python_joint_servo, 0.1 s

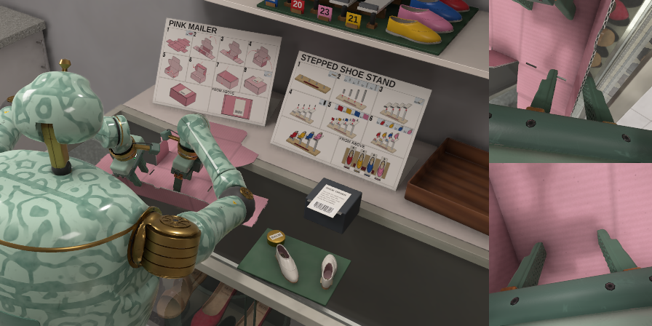R joints 73 5 -62 69 102 -114 -2, 542 16 17, -1 21 -98, 100 8 0, 70. L joints 90 33 -86 125 99 -112 40, 446 91 86, 38 -4 -92, -92 -7 -38, 35. Torso joints 314. Base. Camera -618 -700 1105, 73 33 -60, 42 -91 2
right.servo_j([1.269, 0.086, -1.081, 1.206, 1.780, -1.992, -0.035])
right.gripper.move(0.070)
left.servo_j([1.579, 0.578, -1.493, 2.179, 1.728, -1.956, 0.703])
left.gripper.move(0.035)
torso.move(0.314)
base.move(0.000, 0.000, 0.000)

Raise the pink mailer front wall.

right.servo_j([1.256, 0.088, -1.081, 1.206, 1.765, -1.977, -0.041])
left.servo_j([1.451, 0.655, -1.370, 2.067, 1.811, -1.781, 0.413])
left.gripper.move(0.018)
